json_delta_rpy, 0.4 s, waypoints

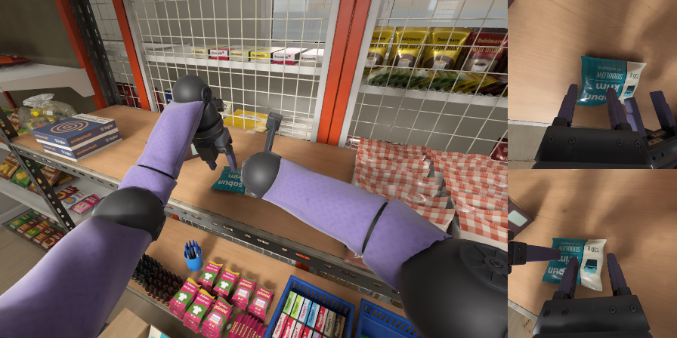R 508 201 44, 74 37 -55, 38 -92 -11, 40. L 501 288 46, 29 -8 -95, 17 -98 14, 41. Camera 136 40 322, 76 35 -55, 42 -91 0

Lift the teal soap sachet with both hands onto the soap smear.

{"right": {"position": {"x": 1.7, "y": 1.5, "z": -23.8}, "rotation": {"roll": -0.1, "pitch": -0.1, "yaw": 0.5}, "grip": 0.35}, "left": {"position": {"x": 1.0, "y": -1.5, "z": -24.5}, "rotation": {"roll": 0.1, "pitch": -0.2, "yaw": 0.8}, "grip": 0.35}}
